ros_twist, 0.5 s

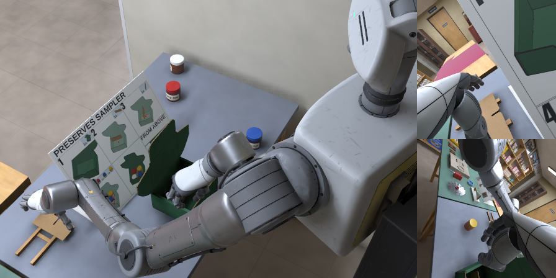R 387 171 236, 19 -7 -98, 40 92 1, 24, tips 15 30 134, 26 70 135, 7 71 135, -11 43 71. L 705 450 60, 1 -4 -100, -94 -35 0, 104, tips 7 27 126, 25 -129 125, 7 -129 125, -11 -130 121. Base. Camera -226 613 1354, 50 -42 -76, -64 -77 0

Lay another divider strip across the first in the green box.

right_twist: {linear: {x: -0.067, y: 0.032, z: 0.053}, angular: {x: -0.04, y: -0.01, z: 0.43}}
right_gripper: {position: 0.024}
right_thumb: {thumb_x: 0.000, thumb_y: 0.000, thumb_z: 0.000}
right_index: {index_x: 0.000, index_y: 0.000, index_z: 0.000}
right_middle: {middle_x: 0.000, middle_y: 0.000, middle_z: 0.000}
right_ring: {ring_x: 0.000, ring_y: 0.000, ring_z: 0.000}
left_twist: {linear: {x: 0.000, y: 0.000, z: 0.000}, angular: {x: 0.00, y: 0.00, z: 0.00}}
left_gripper: {position: 0.104}
left_thumb: {thumb_x: 0.000, thumb_y: 0.000, thumb_z: 0.000}
left_index: {index_x: 0.000, index_y: 0.000, index_z: 0.000}
left_middle: {middle_x: 0.000, middle_y: 0.000, middle_z: 0.000}
left_ring: {ring_x: 0.000, ring_y: 0.000, ring_z: 0.000}
cmd_vel: {linear: {x: 0.000, y: 0.000}, angular: {z: 0.000}}
